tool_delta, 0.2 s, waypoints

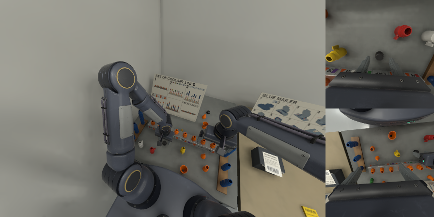R 227 499 202, 0 100 0, -92 0 40, 110. L 10 692 316, 0 100 0, -92 0 40, 56. Base. Camera 742, 0 75 66, 100 0 0

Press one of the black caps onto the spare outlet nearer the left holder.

R500500500500500500500 L500499505500500500500 B500500500
